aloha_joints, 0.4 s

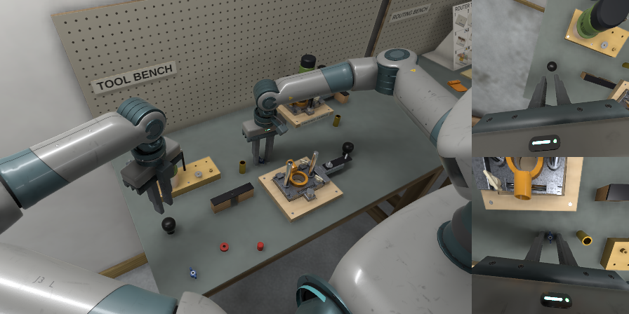R joints 89 28 -102 95 -92 78 -105, 626 -120 15, 0 0 -100, 13 99 0, 32. L joints 105 50 -101 122 98 -86 -83, 509 247 147, 0 1 -100, 45 -89 -1, 20. Torso joints 691. Base. Camera 38 309 761, 61 -34 -71, -49 -87 0
[1.835, 0.880, -1.760, 2.125, 1.715, -1.504, -1.447, 0.16, 1.561, 0.485, -1.774, 1.657, -1.604, 1.365, -1.833, 0.25, 0.691, 0.000, 0.000, 0.000]

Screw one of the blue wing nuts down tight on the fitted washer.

[1.835, 0.880, -1.760, 2.125, 1.715, -1.504, -1.447, 0.16, 1.561, 0.484, -1.775, 1.655, -1.604, 1.365, -1.833, 0.00, 0.691, 0.000, 0.000, 0.000]
